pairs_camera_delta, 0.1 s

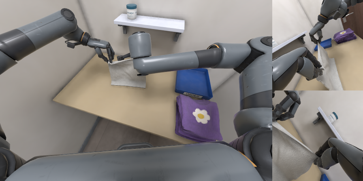R 40 -183 523, 25 32 91, -5 -94 34, 0, tips 15 38 124, 24 51 125, 6 53 126, -13 48 121. L -155 -179 545, 28 64 71, -94 32 9, 0, tips 17 -34 124, 24 -51 125, 6 -51 124, -13 -48 121. Base. Head -4 55. Camera 538, 0 -57 -82

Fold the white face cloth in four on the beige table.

R: position x=+1 y=-7 z=+24 rotation rx=-1.0 ry=-0.3 rz=+0.1 thumb thumb_x=+8 thumb_y=+41 thumb_z=-23 index index_x=-2 index_y=-26 index_z=-14 middle middle_x=+0 middle_y=-16 middle_z=-9 ring ring_x=-1 ring_y=+1 ring_z=+0 | L: position x=+1 y=-8 z=+23 rotation rx=+0.2 ry=-0.1 rz=+0.0 grip=-1 thumb thumb_x=+5 thumb_y=-42 thumb_z=-22 index index_x=-2 index_y=+26 index_z=-14 middle middle_x=+0 middle_y=+10 middle_z=-5 ring ring_x=+0 ring_y=+0 ring_z=+0 | base forward=+0 left=+0 turn_left=+0.0
